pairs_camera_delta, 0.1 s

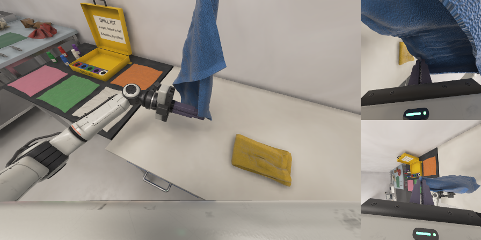R 70 -309 198, -51 -14 85, 44 80 40, 5. L 78 -18 474, 96 28 4, 23 -69 -68, 3. Base. Head 0 54. Camera 1351, 0 -58 -81

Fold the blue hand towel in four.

R: position x=+1 y=-1 z=+2 rotation rx=-0.8 ry=-0.2 rz=+0.6 grip=-5 | L: position x=-2 y=+2 z=-3 rotation rx=+6.5 ry=+0.9 rz=+1.2 grip=-3 | base forward=+0 left=+0 turn_left=+0.0 | head pan=+0.2 tilt=+0.0
